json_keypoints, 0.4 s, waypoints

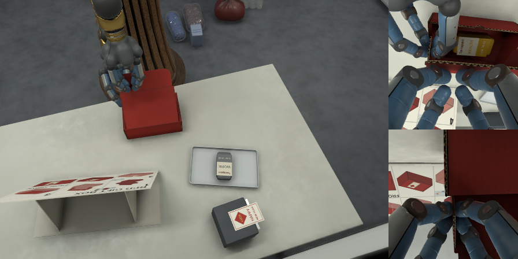R 692 -100 110, 95 -1 -31, 22 69 69, 5, tips 0 -12 178, 12 1 179, 0 13 179, -12 1 178. L 701 -54 209, 24 0 -97, -70 69 -17, 17, tips 0 19 179, 18 0 179, 0 -18 179, -18 0 179. Base. Camera 1356 -6 992, -47 13 -87, 26 96 0
{"right": {"points": [577.7, -99.7, 147.1, 689.2, -109.2, 101.8, 694.9, -91.6, 119.2], "thumb": [0.0, -12.1, 178.2], "index": [11.6, 1.0, 178.9], "middle": [0.0, 13.0, 178.9], "ring": [-12.2, 0.6, 178.5]}, "left": {"points": [672.1, -54.7, 325.4, 688.1, -41.5, 205.8, 713.9, -67.1, 212.1], "thumb": [0.0, 18.6, 178.6], "index": [17.9, 0.3, 178.7], "middle": [0.2, -17.9, 178.9], "ring": [-17.9, -0.3, 178.9]}, "base": [0.0, 0.0, 0.000]}

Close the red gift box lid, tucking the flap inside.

{"right": {"points": [577.4, -98.9, 147.1, 689.4, -106.6, 103.7, 693.9, -92.7, 117.3], "thumb": [1.0, -4.9, 173.8], "index": [-0.3, -1.8, 172.3], "middle": [-2.7, -0.7, 171.5], "ring": [-1.2, 5.0, 172.0]}, "left": {"points": [669.6, -54.6, 323.3, 686.2, -41.0, 203.8, 712.0, -66.5, 210.1], "thumb": [0.0, 17.9, 178.7], "index": [18.2, 0.3, 178.9], "middle": [0.2, -17.0, 177.8], "ring": [-18.2, -0.3, 179.0]}, "base": [0.5, -0.1, 0.000]}
